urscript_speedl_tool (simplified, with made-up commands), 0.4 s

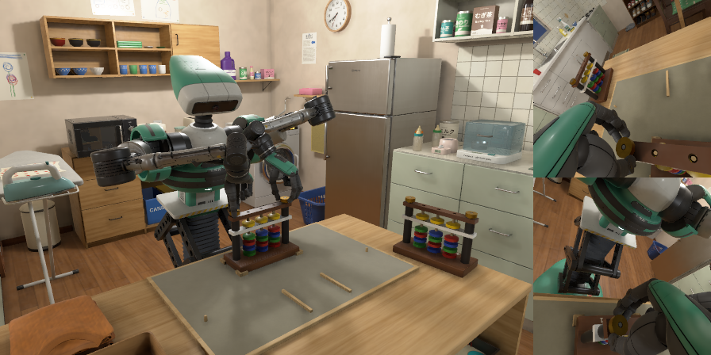R -98 372 991, 0 100 0, -7 0 100, 24, tips 15 27 125, 24 65 126, 7 66 126, -10 40 66, -21 39 60. L 48 371 1095, 0 100 0, -94 0 35, 25, tips 15 -27 124, 23 -67 125, 7 -67 125, -10 -40 66, -22 -39 60. Base. Camera 557, 0 27 96, 100 2 0

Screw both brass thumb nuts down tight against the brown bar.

right: speedl(in_tool([0.001, -0.001, 0.000, 0.00, 0.00, 0.67]), a=5)
right: rq_move(239)
right: set_thumb([0.005, 0.035, -0.014])
right: set_index([-0.001, -0.009, -0.007])
right: set_middle([-0.002, -0.012, -0.008])
right: set_ring([0.000, 0.000, -0.006])
right: set_little([0.002, 0.000, -0.006])
left: speedl(in_tool([-0.003, -0.002, 0.001, -0.01, -0.01, 1.50]), a=5)
left: rq_move(192)
left: set_thumb([0.000, 0.005, 0.000])
left: set_index([0.000, 0.011, 0.000])
left: set_middle([0.000, -0.009, 0.000])
left: set_ring([0.000, 0.000, 0.000])
left: set_little([0.000, 0.000, 0.000])
set_base([0.000, 0.000, 0.000])
